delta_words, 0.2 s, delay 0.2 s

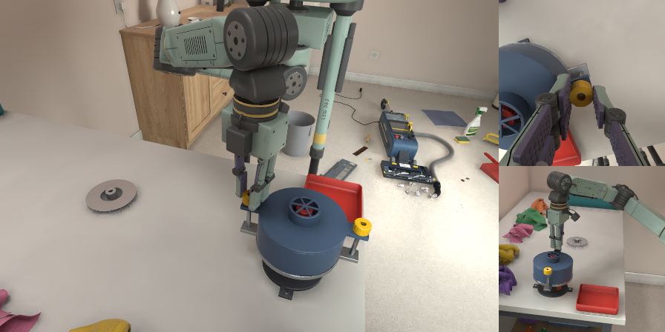R 16 333 380, 0 100 0, -81 0 58, 23. Base. Camera 489, 3 59 80, 100 -4 0

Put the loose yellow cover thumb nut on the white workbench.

R right 1 up 4 ccw 51 close 5 B500500500
